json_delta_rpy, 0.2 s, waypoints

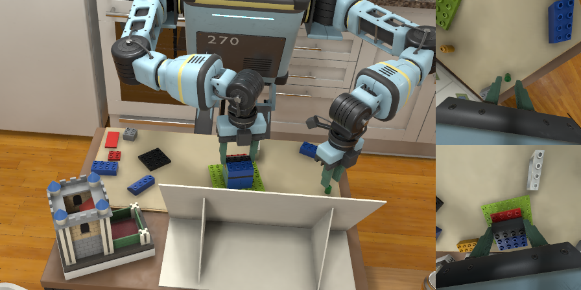R 530 9 82, -1 -1 -100, -23 97 0, 62. L 556 244 56, -1 -1 -100, -63 78 0, 29. Base. Camera 1503 -31 956, -76 -1 -65, -6 100 5

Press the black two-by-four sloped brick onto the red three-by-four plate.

{"right": {"position": {"x": 1.0, "y": 0.1, "z": -11.9}, "rotation": {"roll": 0.1, "pitch": -0.1, "yaw": 0.0}, "grip": 0.48}, "left": {"position": {"x": 0.4, "y": 0.2, "z": -0.4}}, "base": {"forward": 0.0, "left": 0.1, "turn_left": 0.0}}
